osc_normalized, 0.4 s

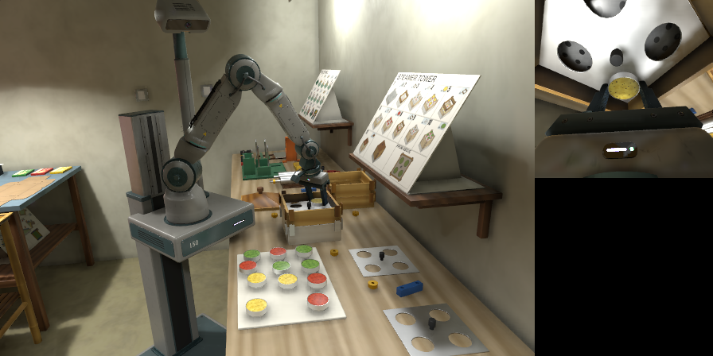R 316 414 108, 1 26 -97, -100 3 0, 54. Base. Camera 1078 -683 615, -65 70 -29, 74 67 -6

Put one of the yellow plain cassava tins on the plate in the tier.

[0.000, 0.000, 0.000, 0.000, 0.000, 0.000, -0.26, 0.000, 0.000, 0.000]
